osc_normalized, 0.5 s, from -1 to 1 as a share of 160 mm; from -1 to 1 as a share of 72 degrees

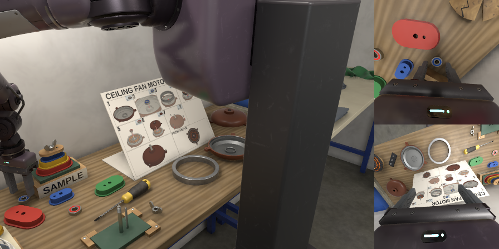R 416 -155 387, 0 0 -100, 0 100 0, 110. L 484 373 39, 0 0 -100, 77 63 0, 46. Base. Camera -384 438 577, 73 -55 -41, -60 -80 1

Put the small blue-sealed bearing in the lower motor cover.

[0.000, 0.000, 0.000, 0.000, 0.000, 0.000, -1.00, 0.003, 0.003, -0.124, 0.000, 0.000, 0.000, 0.16, 0.000, 0.000, 0.000]
